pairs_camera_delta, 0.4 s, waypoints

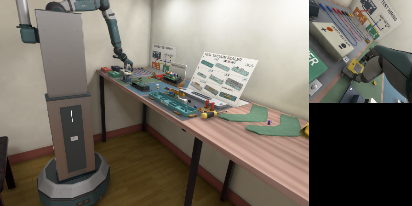R -236 -287 1729, 0 93 38, 72 -26 64, 24, tips 15 19 124, 15 72 125, 6 44 68. Base. Camera 428, 6 -93 -36

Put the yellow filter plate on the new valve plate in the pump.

position x=+5 y=-65 z=-33 rotation rx=+8.8 ry=+5.5 rz=-6.5 grip=-14 thumb thumb_x=+1 thumb_y=+11 thumb_z=-2 index index_x=+1 index_y=-11 index_z=-2 middle middle_x=+0 middle_y=+0 middle_z=-4 | base forward=+0 left=+0 turn_left=+0.0
